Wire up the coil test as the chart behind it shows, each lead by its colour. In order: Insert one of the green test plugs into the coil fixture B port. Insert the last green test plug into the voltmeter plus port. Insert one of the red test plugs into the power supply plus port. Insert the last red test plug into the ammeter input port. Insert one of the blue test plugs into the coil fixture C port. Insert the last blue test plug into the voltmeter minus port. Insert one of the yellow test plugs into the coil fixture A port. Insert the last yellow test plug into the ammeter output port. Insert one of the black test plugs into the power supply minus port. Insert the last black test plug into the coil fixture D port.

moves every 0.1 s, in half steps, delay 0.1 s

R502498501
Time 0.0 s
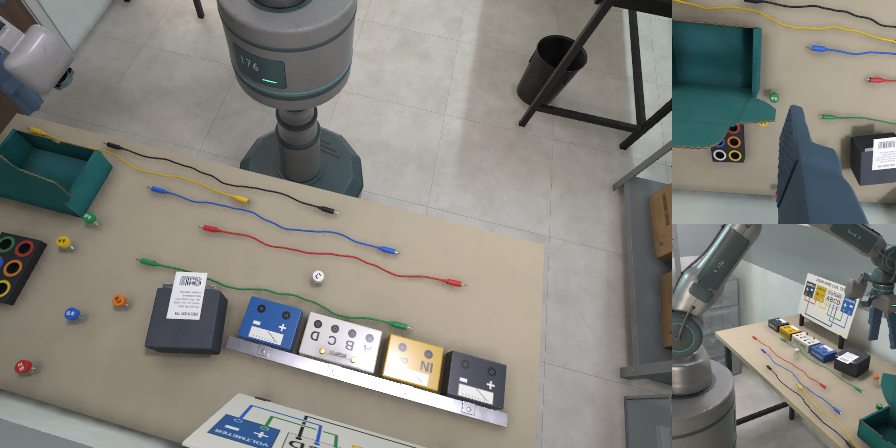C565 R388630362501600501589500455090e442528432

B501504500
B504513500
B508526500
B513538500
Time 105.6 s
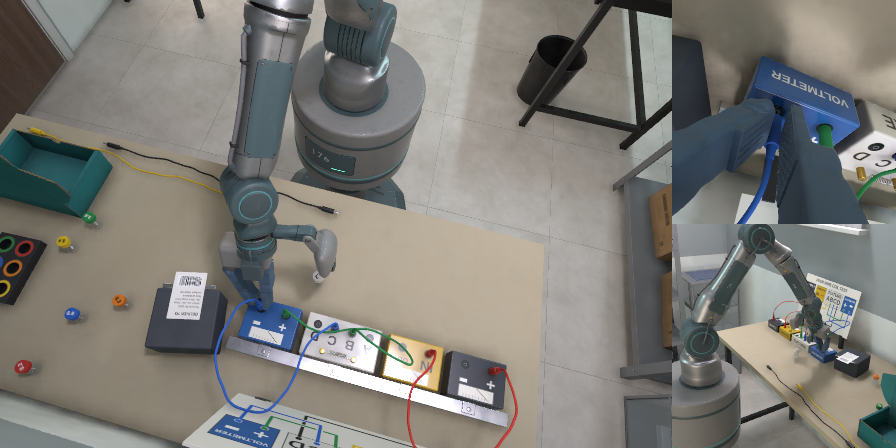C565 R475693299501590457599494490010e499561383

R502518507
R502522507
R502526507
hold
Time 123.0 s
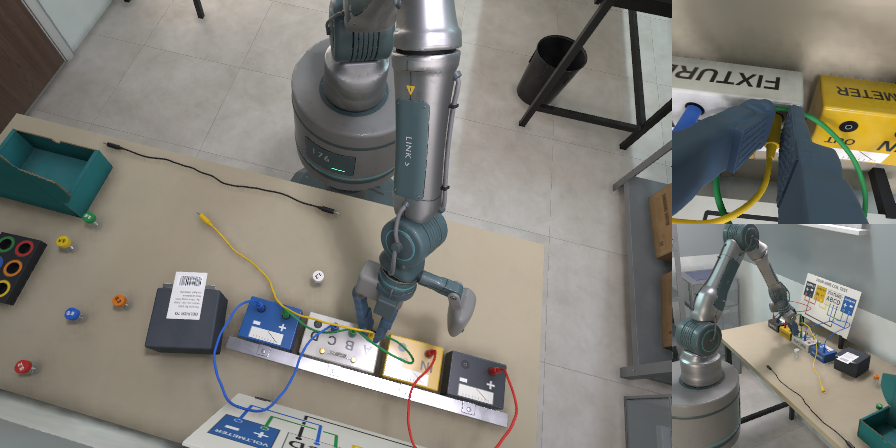C565 R528694284487590459591495458009e529565374

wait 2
R499504508
R499494508503500499510
R499492508503500499508
hold
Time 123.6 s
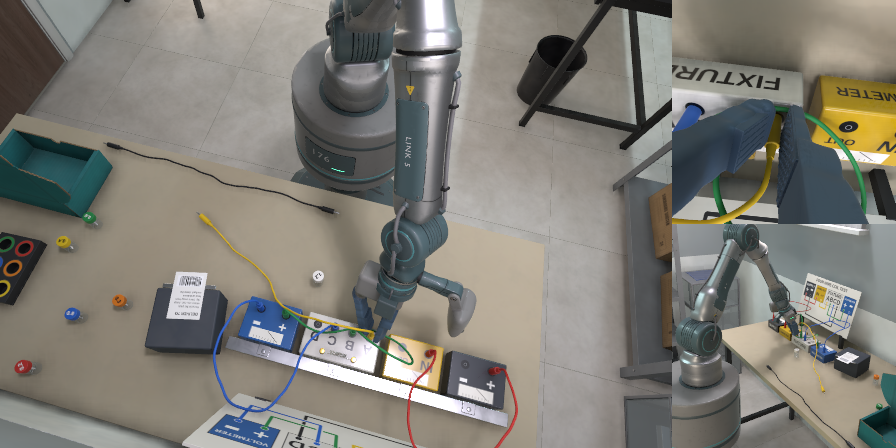C565 R528694285487591460591495458009e528564374

hold
R499494504
R499484502
R501470503
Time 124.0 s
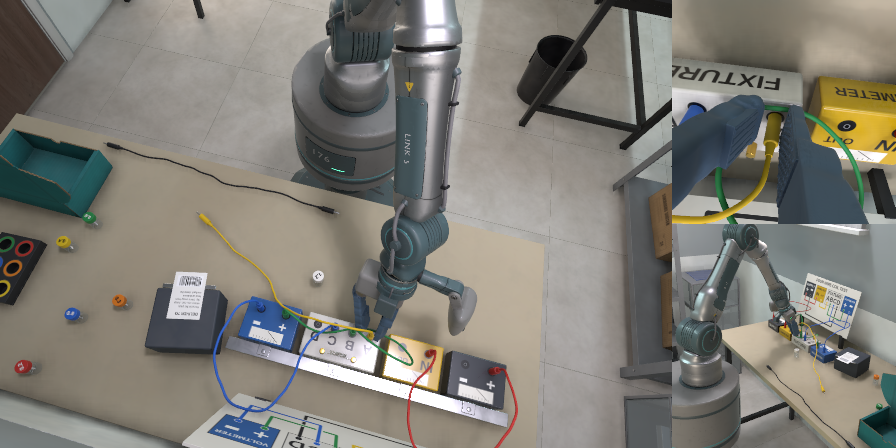C565 R528694285487591461591495458017e528564375

R502448511508496503500
R498436523518490504500
R480444537526482505500
R458466551530478505500
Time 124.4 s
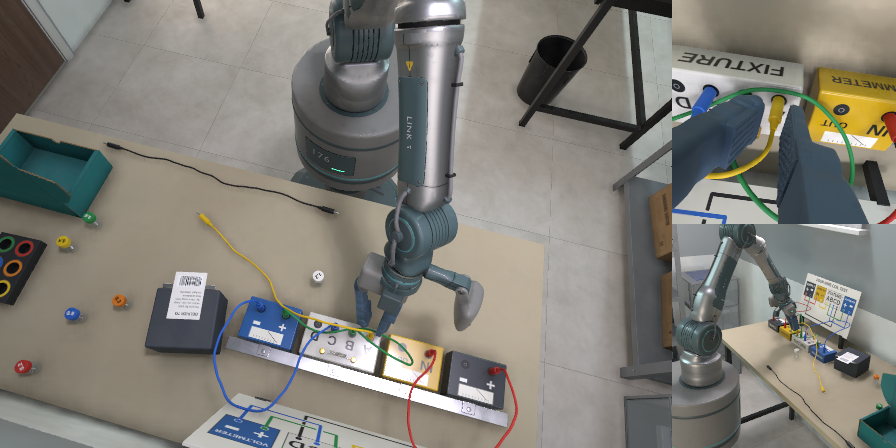C565 R528685287487593465592499461017e528561380

R441486557535478504500
R436496558535478504521
R433502556534478506500
R431506556534478506500
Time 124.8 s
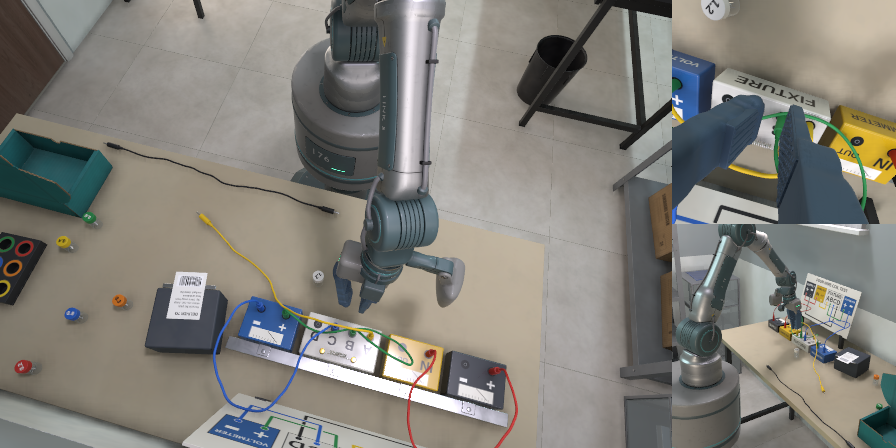C565 R518681297488598485597508476017e523559383

R431506556535478509500
R431508556535478509500
R431508554535478509500
R429508553534478506500
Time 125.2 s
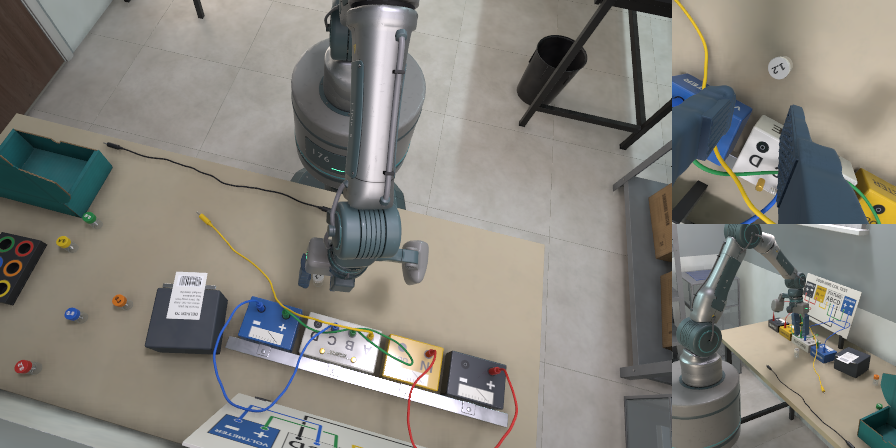C565 R505682308484599506599516495038e519560380

R430508551534478506500
R430506551533478508500
R432506552535476509500
R432506552535476509500
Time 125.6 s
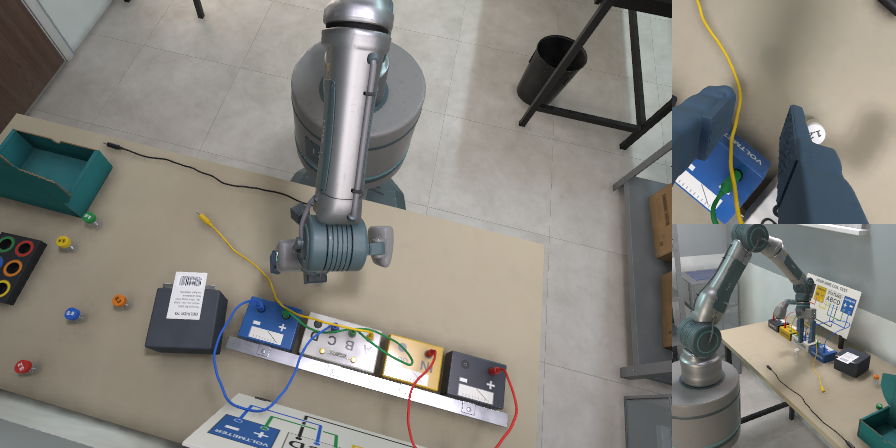C565 R491684318478594525597519515038e514563376

R430508551536478507500
R430508551533478508500
R431508549533478508500
R433506550533478508500
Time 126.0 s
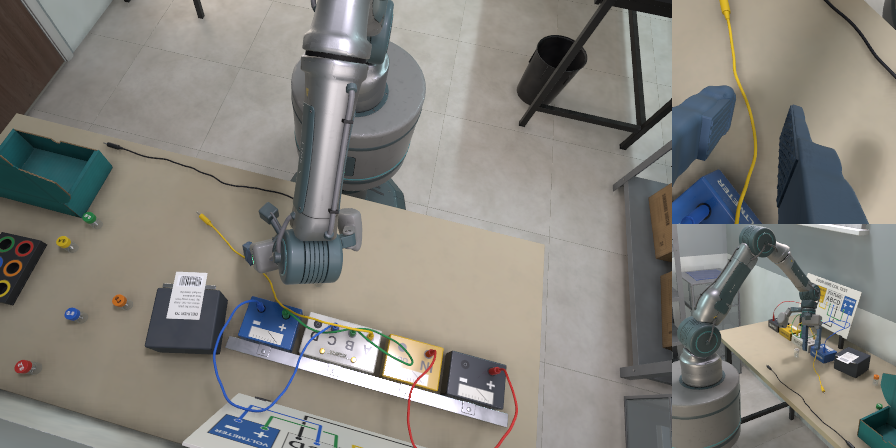C565 R475686329467583544591516537038e509569369

R433506550534478506500
R433506550534476506500
R433506550533476508500
R433508548533476508500
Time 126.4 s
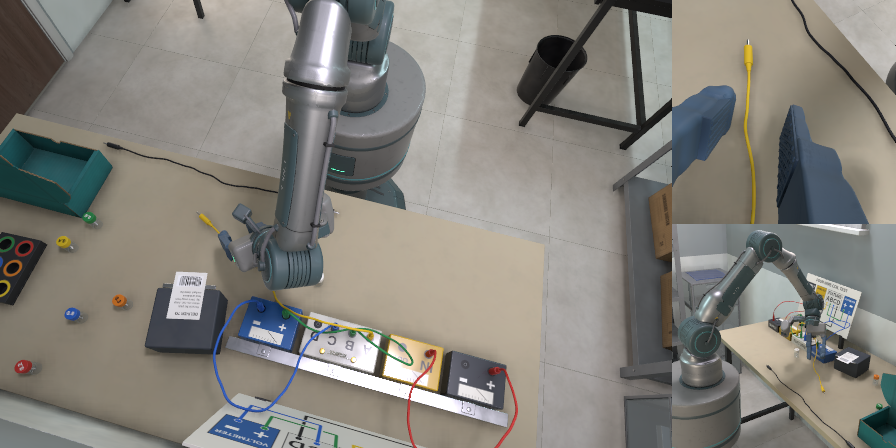C565 R461688338456570556584509554038e504573365

R433508548533476508500
R433508548533478508500
R433508548533478508500
R437512545533478508500
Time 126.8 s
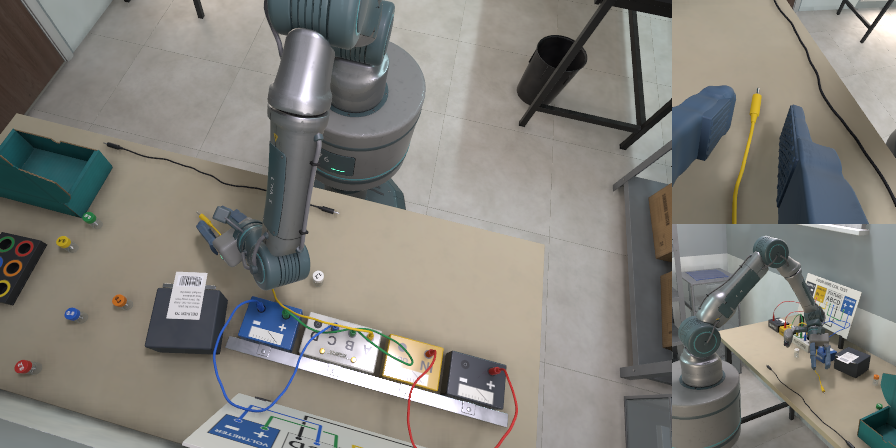C565 R448690348444554563574498567038e499579361

R453522534530480507500
R471530521524484504500
R488528510514490503500
R496522505
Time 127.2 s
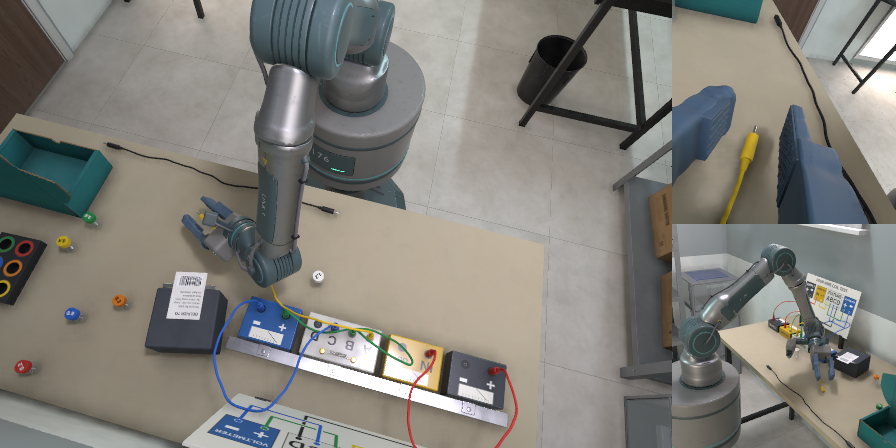C565 R439694353435540564566488574038e496585357

R501512503
hold
hold
hold
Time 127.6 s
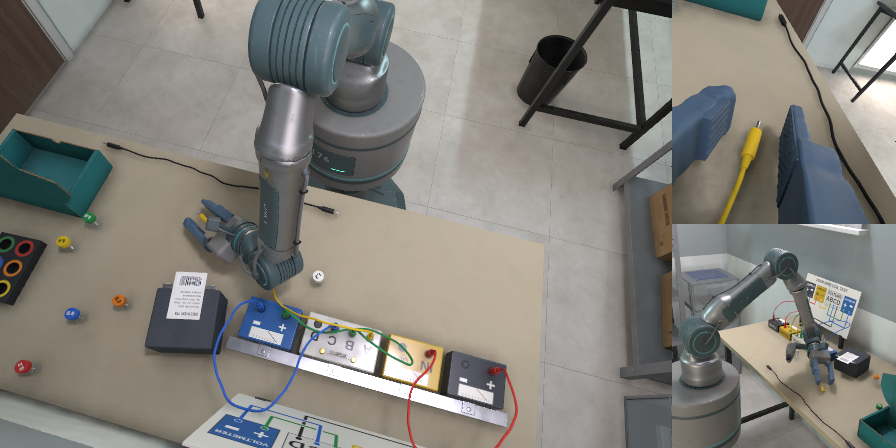C565 R439697354433538564564486575038e495588355

hold
hold
R502498501
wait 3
R499498502500500500479
R498502499
R496506499
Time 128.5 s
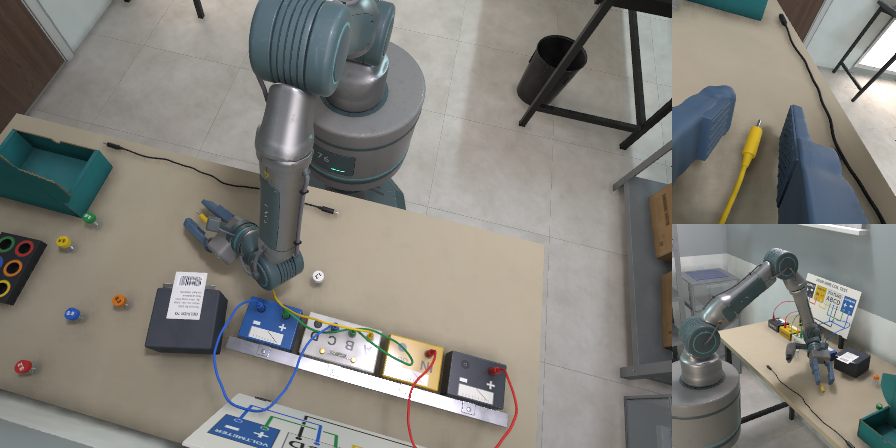C565 R439697353433538564564486575038e495588354

R496508499498502499500
R496508499
R496506499500502500500
R496506499500502500500
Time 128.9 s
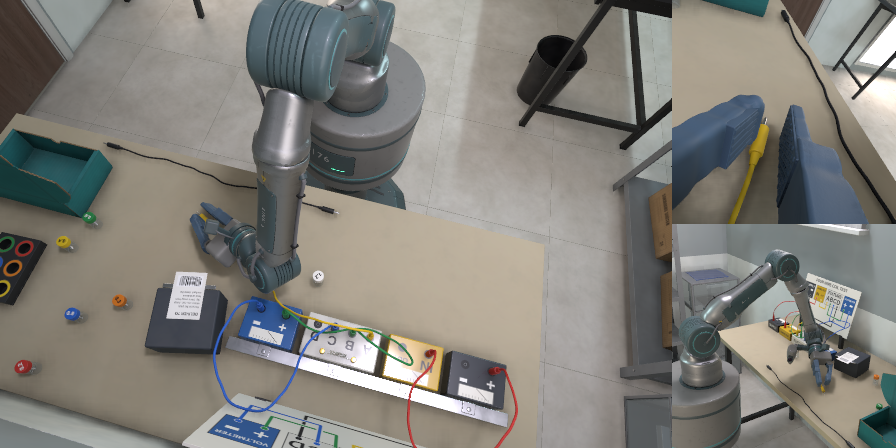C565 R438699353434539565565487574017e494590353

R497508497
R497508497498502499500
R498508499500502500500
R499508502
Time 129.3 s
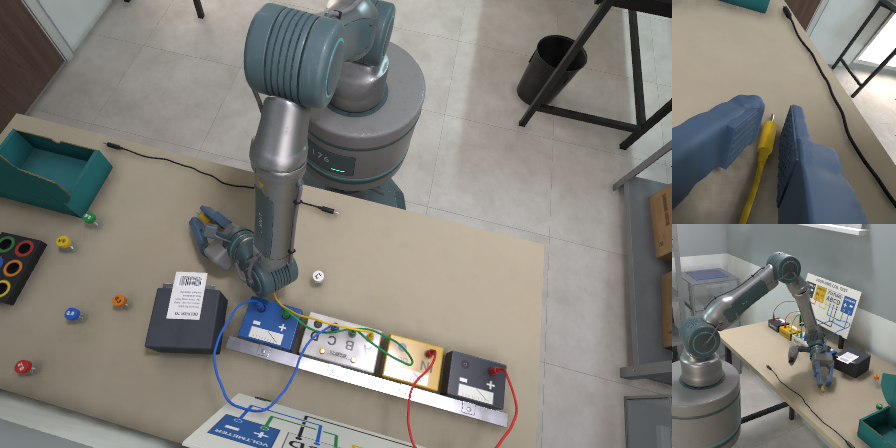C565 R437701352435539565566487574017e494591353

R501510503
R501510503
R499510502
R499510502
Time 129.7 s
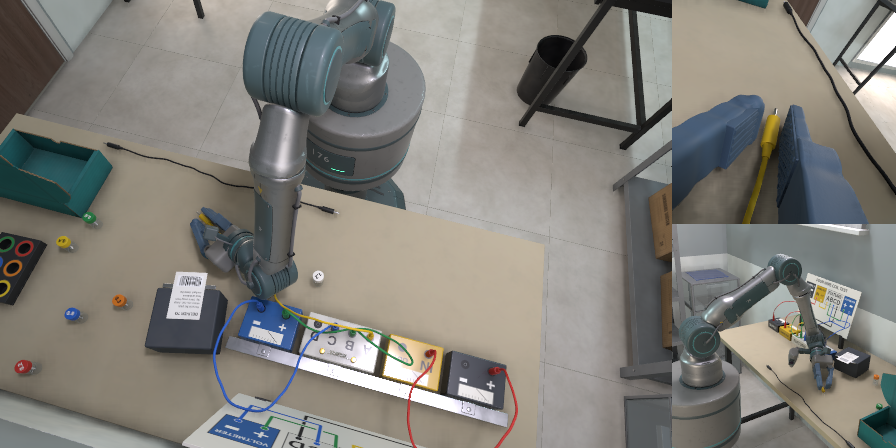C565 R437704352435539566566487573017e493594351

R499498502
hold
hold
R501498503
hold
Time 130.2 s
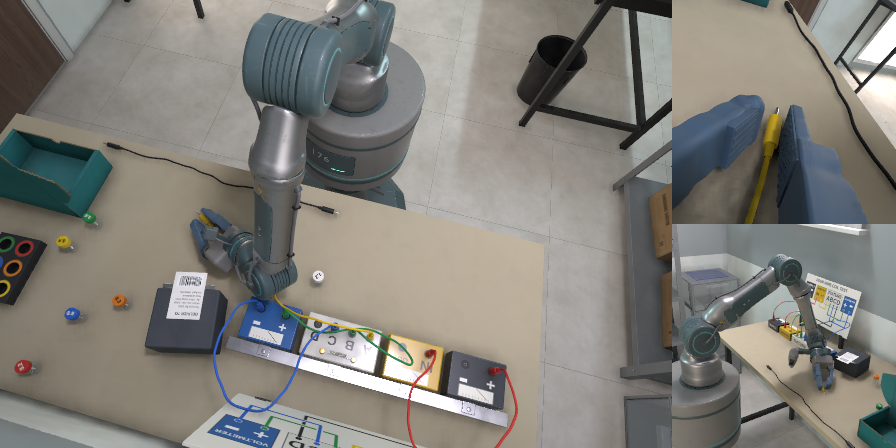C565 R437704352435539566566487573018e493594351

hold
hold
R501502503
R500504500500500500489
R500506500
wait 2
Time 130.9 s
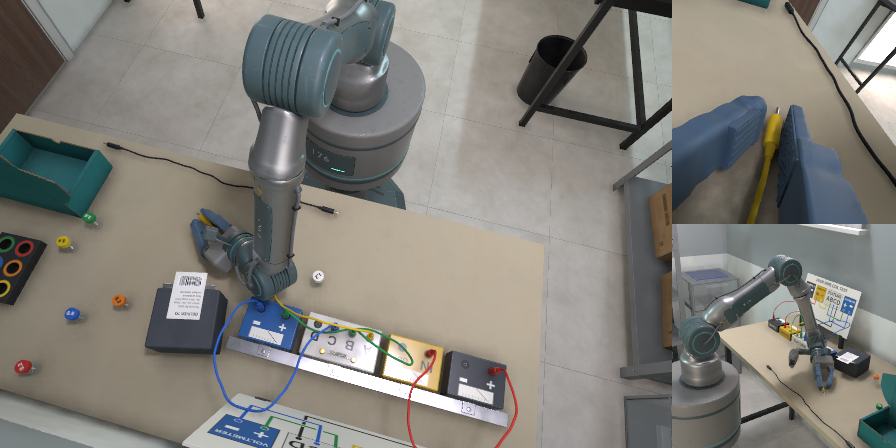C565 R437704352435538566567487573010e493594351

hold
hold
R503504503499500497497
R503504503499500497497
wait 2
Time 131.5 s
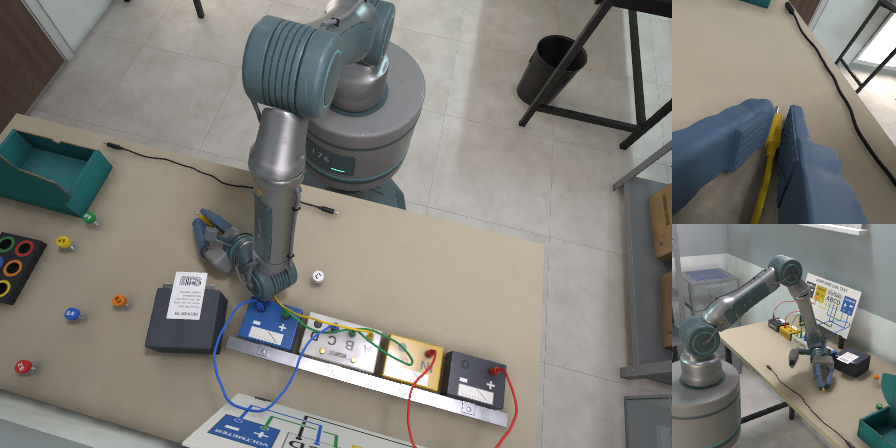C565 R437704352435538566566487574010e493594351

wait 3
R503486503
R506462502498502499500
R514430492492504499500
R525408479486508497500
R535398468482512496500
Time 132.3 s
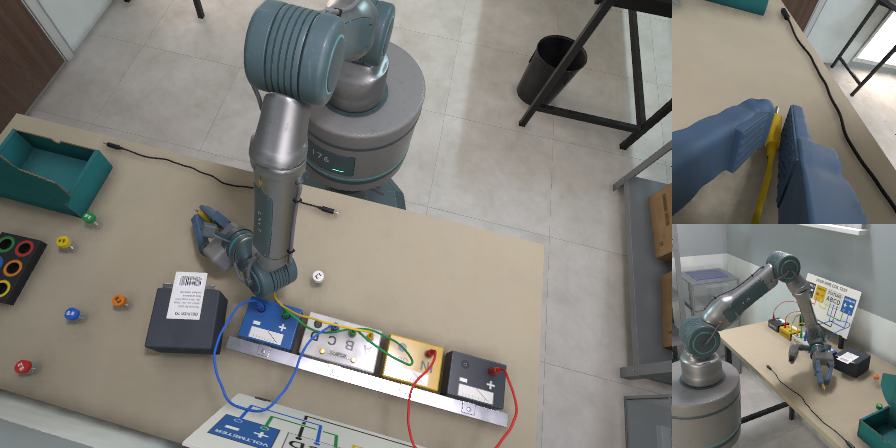C565 R438695350436541565567489573010e496584357

R541398464479514494500
R544400461476514496500
R546400461476516496500
R547402460477516494500
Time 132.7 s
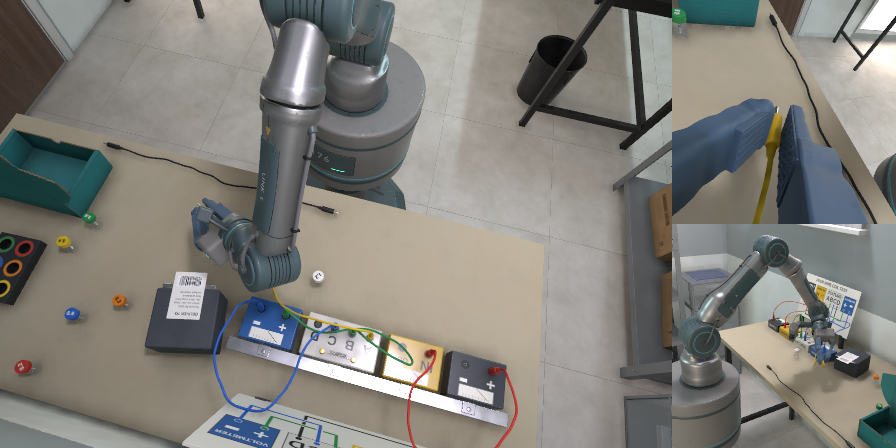C565 R446677344443552564573496568010e501574365

R545402459477516494500
R545402459477514494500
R545402459476514496500
R547404460476514496500
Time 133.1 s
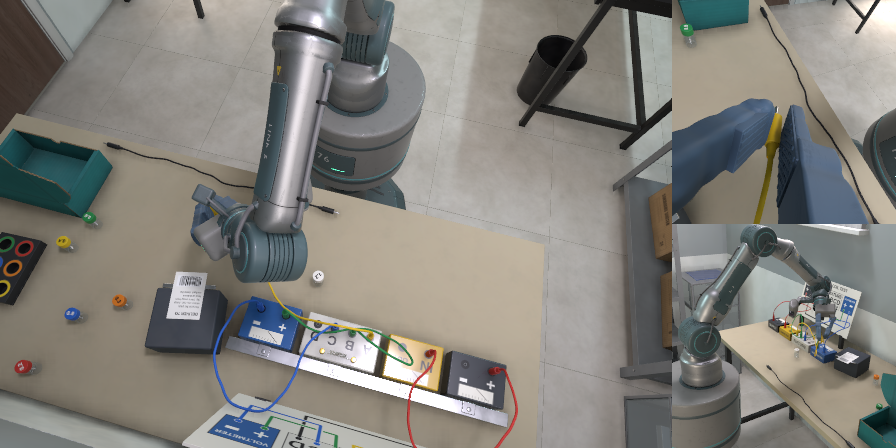C565 R455658335452565560580503560010e506565375

R547406458476516496500
R549408452477516494500
R553414447477516494500
R556422440477514494500
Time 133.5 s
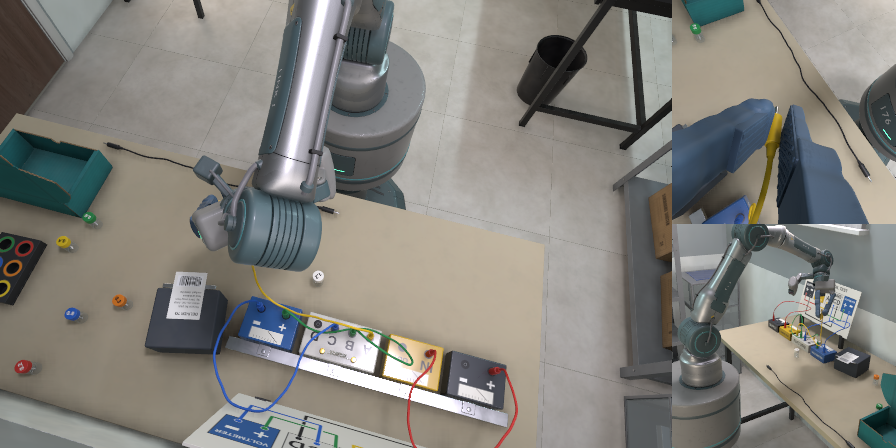C565 R466636324462577551587510549010e510560381

R559432432476514496500
R564440425474514495500
R565448422474514495500
R566452420470512495500
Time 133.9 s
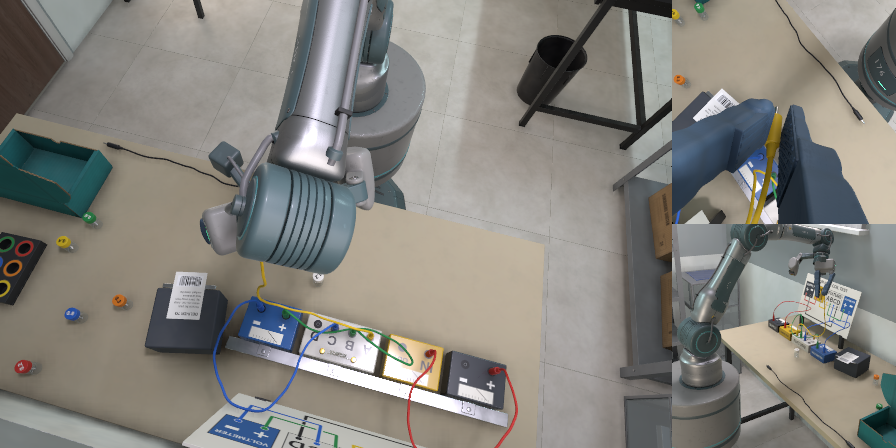C565 R479623310470586541591514538010e513562377

R566458418465512496500
R568458418461510496500
R566460418459510496500
R569464417457510495500
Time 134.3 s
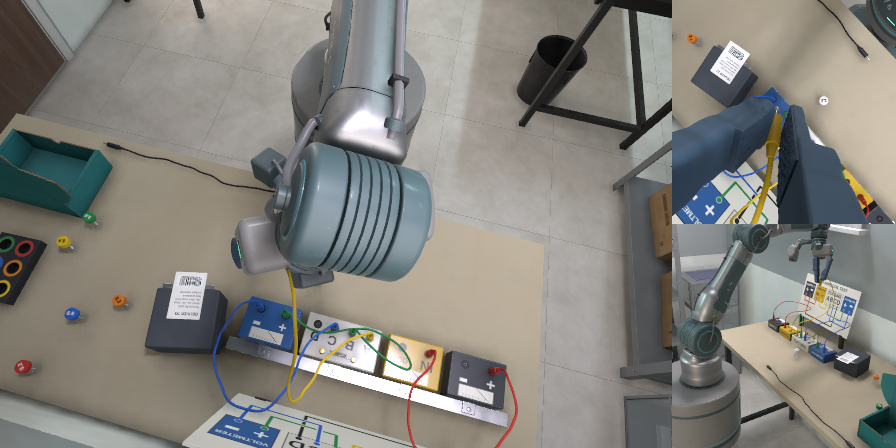C565 R493614293475594521594519527010e517565373

R574472421458510493500
R581498430466512489500
R586526444475516487500
R583560466484518486500
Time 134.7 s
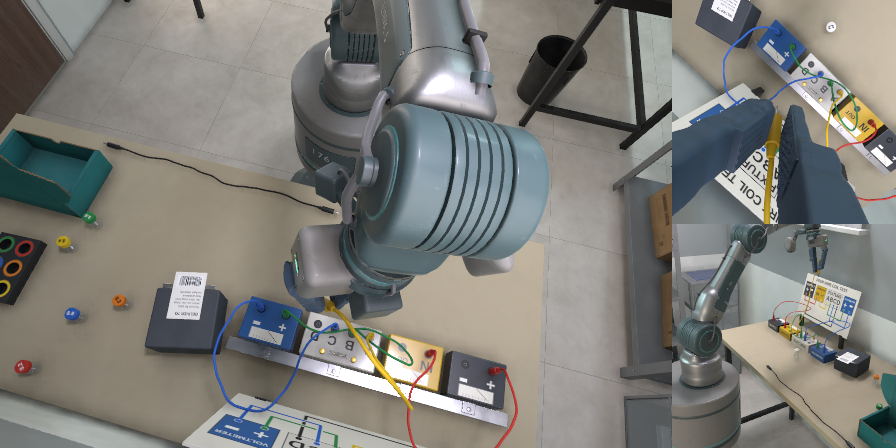C565 R507610279479598501597520515010e521565372

R576582490488516487500
R567594508491516490500
R562598516491516490500
R560600518488516491500
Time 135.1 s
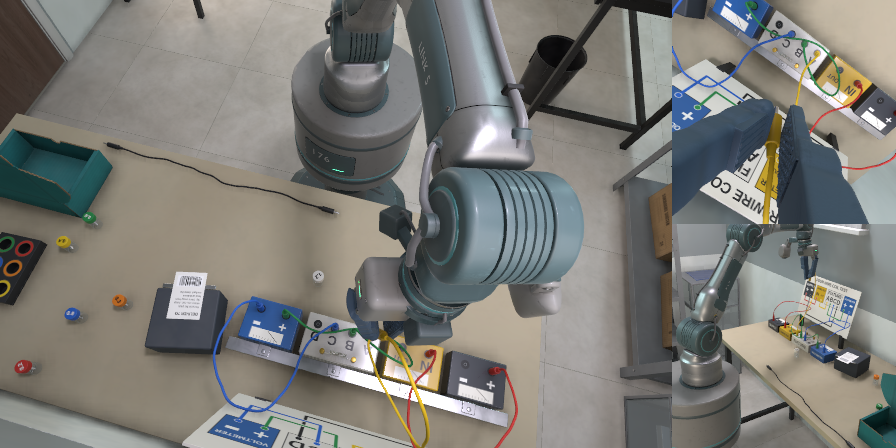C565 R524627276487599494599513500010e526563376

R554600520484516492500
R551600523479514494500
R549602524475514493500
R546604525475514493500
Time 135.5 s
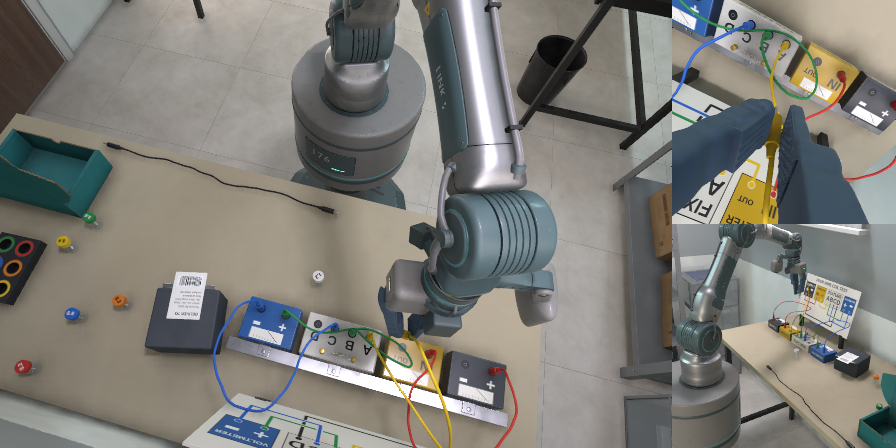C565 R535648279491598483599508489010e529559382

R542604524475514493500
R540606523475514493500
R535604519475514493500
R524592511479512494500
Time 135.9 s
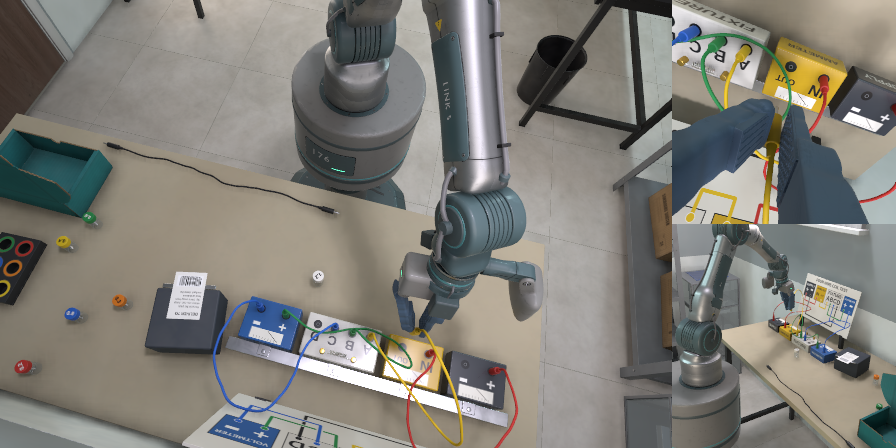C565 R544670283492594467597500477010e532559384

R511578500482508496500
R500554494
R498536495496502499500
R498514499
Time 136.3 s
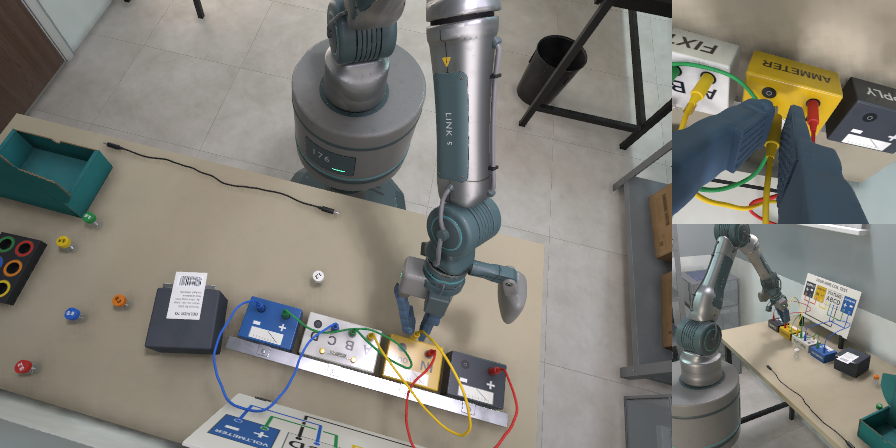C565 R546685283493591459596495473010e534562378

hold
hold
hold
hold
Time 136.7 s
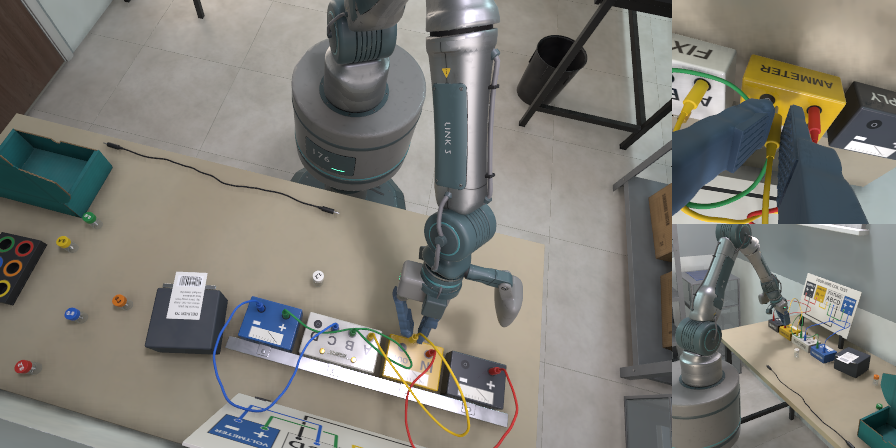C565 R546687283492591459596495472010e534563378

hold
hold
R497496503
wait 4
R499498502
R497502501
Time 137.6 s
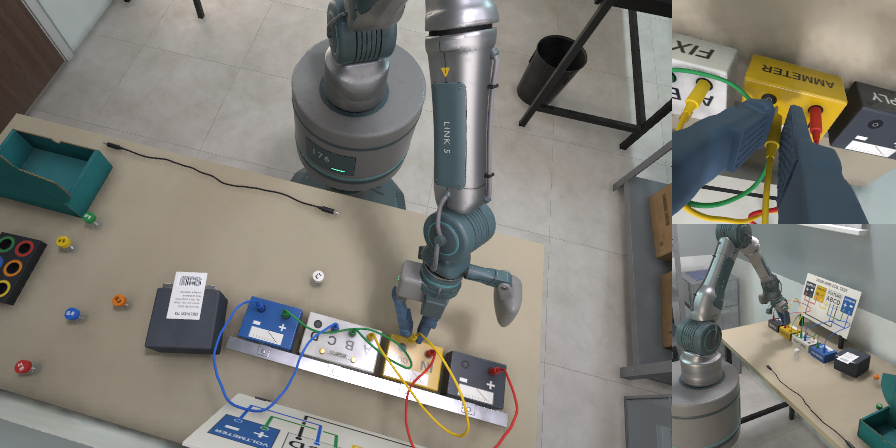C565 R546686283492591459596495472010e534562378

R497506501
R496508501
R496508501
R494506500
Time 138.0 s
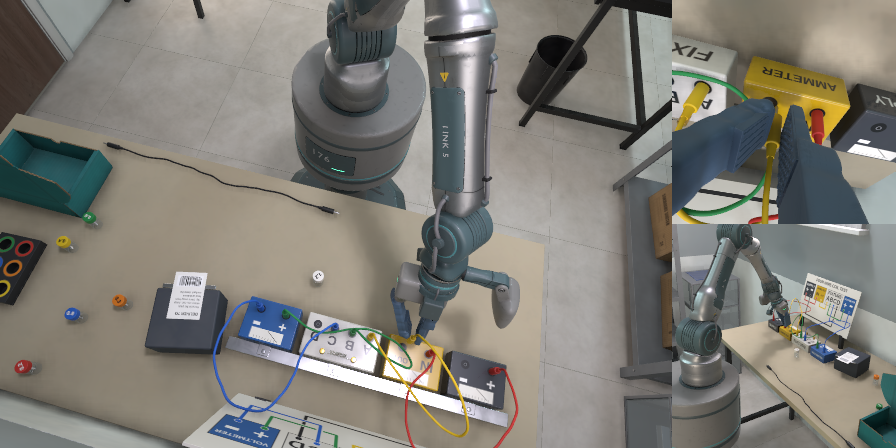C565 R545688282492591459596495472010e534563377

R494504500
R492502497
R492500497
R492500497
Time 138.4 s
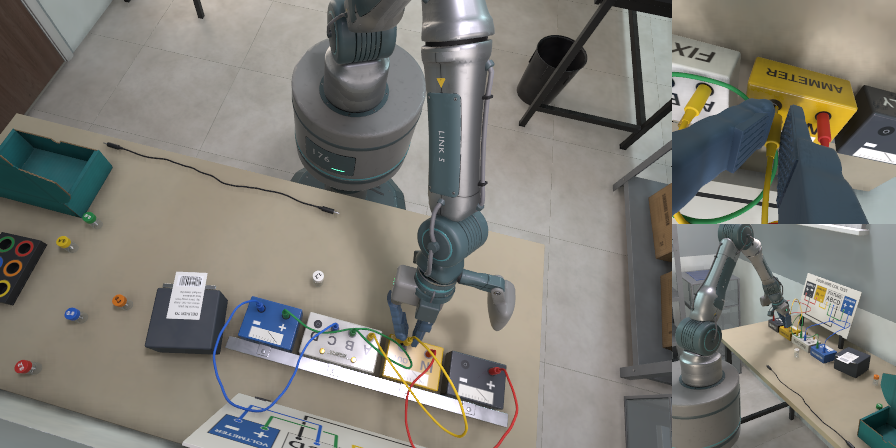C565 R544690282492591459596495472010e534564376

R494500498
R494504498
R496506499
R498508499
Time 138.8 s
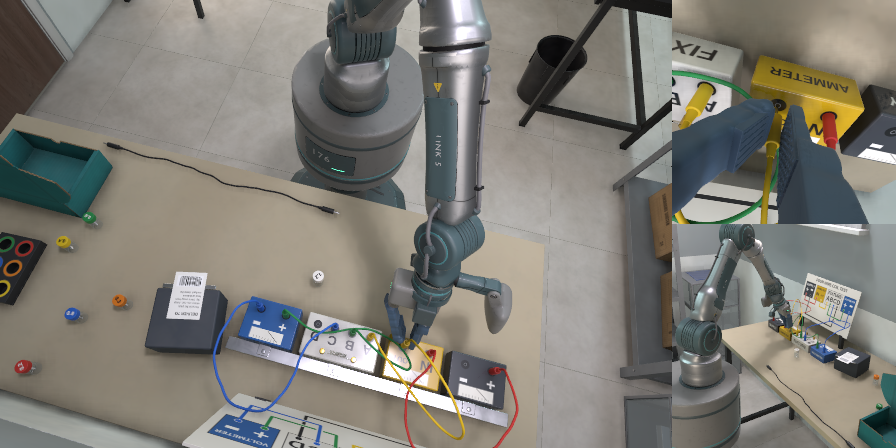C565 R543691281492591459596495472010e533565374

R499508502
R499496504
hold
R499492502
